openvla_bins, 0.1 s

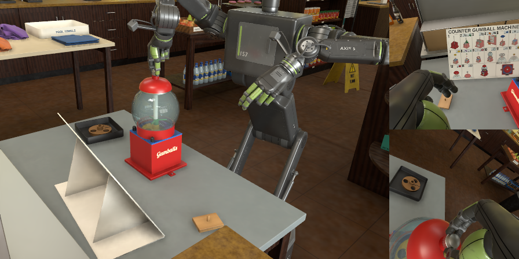R -136 -203 1228, -4 90 42, -31 -41 86, 17, tips 12 30 124, 23 61 125, 7 62 124, -10 43 56, -22 41 51. L 174 -90 1100, -44 63 64, 60 -32 73, 70, tips 15 -5 125, 24 -89 125, 6 -89 125, -10 -41 66, -21 -39 60. Base. Camera 722, 5 -90 -43

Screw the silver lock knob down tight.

128 128 128 128 123 126 6 126 117 132 129 133 130 129 132 130 128 128 128 128 128 128 128 128 128 128 128 128 184 128 128 128 128 128 128 128 128 128 128 128 128 128 128 128 128 128 128
